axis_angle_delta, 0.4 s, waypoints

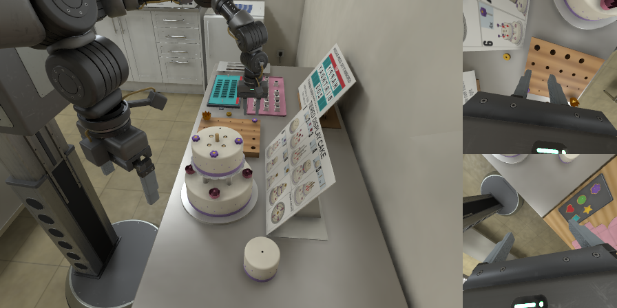R 431 -291 1213, 0 0 -100, 91 -42 0, 110. L 586 322 988, 0 0 -100, -99 -12 0, 34. Base. Camera 670 -595 1579, -13 74 -66, 98 17 0

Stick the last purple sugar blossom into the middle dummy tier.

right position: 0.0 0.0 0.0
left position: 0.6 14.1 -9.6; rotation: 0.46 -0.82 0.34 0.2
base: 0.0 0.0 0.0
